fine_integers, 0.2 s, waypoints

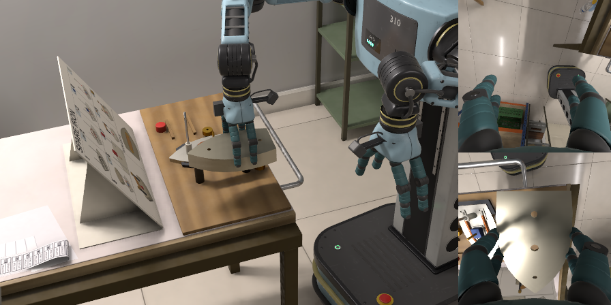R 511 1 145, 1 0 -100, 23 97 1, 100, tips 19 -58 132, 19 58 132, -19 58 132, -19 -58 132. L 412 410 277, 0 0 -100, 0 -100 0, 112, tips 19 66 131, 19 -66 131, -19 -66 131, -19 66 131. Base. Camera 1033 1129 1057, -32 -73 -60, -90 44 -6
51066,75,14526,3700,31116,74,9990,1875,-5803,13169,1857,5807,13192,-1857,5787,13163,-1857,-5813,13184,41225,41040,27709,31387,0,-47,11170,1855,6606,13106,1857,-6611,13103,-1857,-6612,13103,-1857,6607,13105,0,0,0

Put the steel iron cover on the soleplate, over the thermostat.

47764,-10071,19408,3687,31189,-6,8491,1864,-4004,13428,1857,3073,13449,-1857,2907,13396,-1857,-3061,13434,41210,40982,27741,31407,0,-21,11170,1855,6606,13106,1857,-6611,13103,-1857,-6612,13103,-1857,6607,13104,-8,67,5
